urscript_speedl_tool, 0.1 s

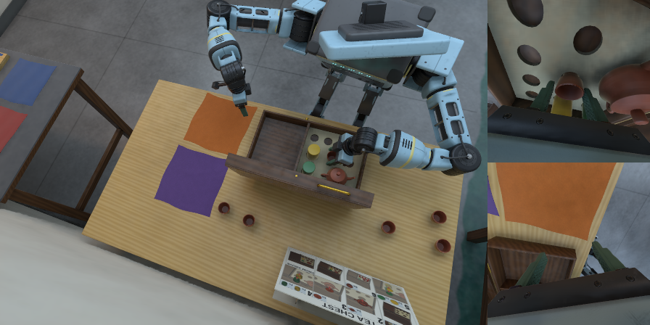R -123 1086 673, 9 100 1, -10 0 100, 87. L 220 1182 461, -41 91 10, -25 -1 -97, 54. Base. Camera 1222, -11 93 35, 99 11 0

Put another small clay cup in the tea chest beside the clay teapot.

speedl(in_tool([0.000, 0.000, 0.000, 0.00, 0.00, 0.00]), a=5) # right
rq_move(54) # right
speedl(in_tool([-0.008, 0.000, -0.018, 0.00, 0.00, 0.00]), a=5) # left
rq_move(114) # left
set_base([0.000, 0.000, 0.00])
